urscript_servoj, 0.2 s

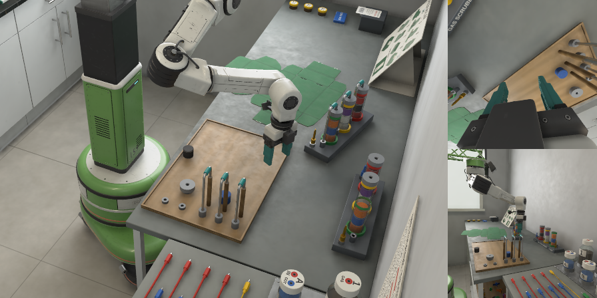R joints 95 85 -114 133 69 -76 71, 637 -232 975, 1 0 -100, -48 -88 0, 66. Torso joints 540. Base. Camera 936 -1534 2121, -26 71 -65, 92 39 6
servoj([1.6521, 1.4778, -1.9981, 2.3205, 1.1999, -1.3252, 1.2310])
rq_move(77)
set_torso([0.540])
set_base([0.000, 0.000, 0.0000])

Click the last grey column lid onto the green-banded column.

servoj([1.8319, 1.4834, -2.0749, 2.4059, 1.1238, -1.3102, 1.2190])
set_base([0.000, 0.000, 0.0001])
